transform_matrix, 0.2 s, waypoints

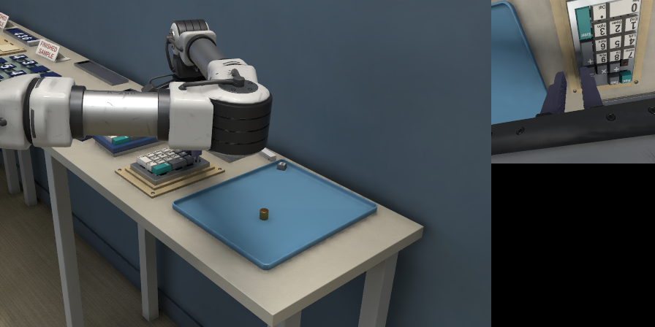R 660 212 73, 0 0 -100, -28 96 0, 21. Base. Camera 225 -798 593, 43 78 -45, 88 -47 3
matrix: -0.961 -0.277 0.005 0.660 -0.277 0.961 0.003 0.212 -0.005 0.001 -1.000 0.073; gripper: 0.021
base: 0.000 0.000 0.000

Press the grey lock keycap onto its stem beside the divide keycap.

matrix: -0.910 -0.416 0.006 0.725 -0.416 0.910 0.003 0.198 -0.006 0.000 -1.000 0.074
